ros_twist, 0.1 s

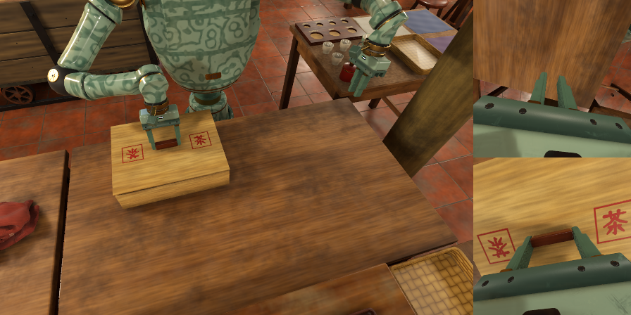R 368 -212 118, 26 -1 -97, -1 -100 1, 70. L 426 395 252, 14 -15 -98, -99 -1 -14, 20. Base. Camera 983 -174 813, -57 19 -80, 28 96 3

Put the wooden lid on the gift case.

right_twist: {linear: {x: -0.016, y: 0.005, z: -0.018}, angular: {x: 0.00, y: 0.00, z: 0.00}}
right_gripper: {position: 0.060}
left_twist: {linear: {x: 0.000, y: 0.000, z: 0.000}, angular: {x: 0.00, y: 0.00, z: 0.00}}
left_gripper: {position: 0.020}
cmd_vel: {linear: {x: 0.000, y: 0.000}, angular: {z: 0.00}}
